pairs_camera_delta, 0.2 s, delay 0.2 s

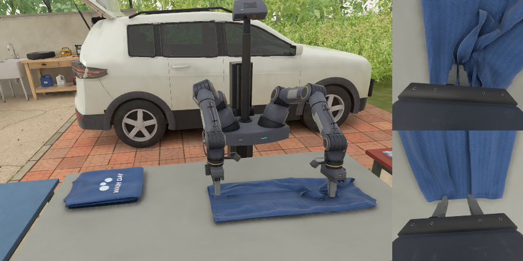R 86 247 1184, 5 92 38, 10 37 -92, 47. L 568 264 1171, 6 96 26, -9 -26 96, 4. Base. Camera 747, -5 -93 -38

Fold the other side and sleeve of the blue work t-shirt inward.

R: position x=+0 y=+0 z=+0 | L: position x=-1 y=-41 z=-7 rotation rx=+0.9 ry=-0.1 rz=+0.0 grip=-3 | base forward=+0 left=+0 turn_left=+0.0
